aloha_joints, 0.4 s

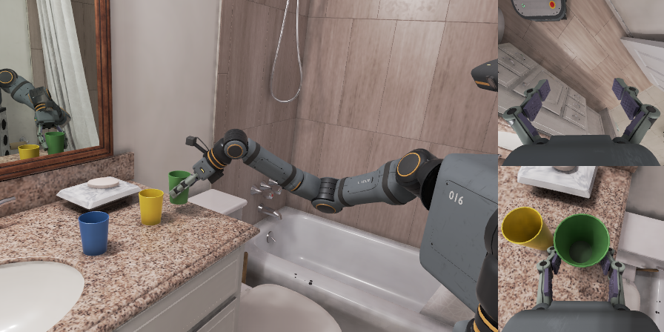R joints 28 52 92 31 -80 -152, 613 -545 73, 61 -35 -71, -50 -87 0, 57. L joints 0 137 117 134 -71 19, 401 337 143, 0 0 -100, 0 100 0, 106. Torso joints 590. Camera 660 517 484, -22 -93 -29, -98 20 8
[0.004, 2.399, 2.037, 2.345, -1.238, 0.328, 1.00, 0.497, 0.907, 1.607, 0.538, -1.403, -2.661, 0.54, 0.590]

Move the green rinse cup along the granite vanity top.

[0.006, 2.396, 2.038, 2.343, -1.239, 0.329, 1.00, 0.447, 0.951, 1.693, 0.580, -1.422, -2.608, 0.50, 0.590]
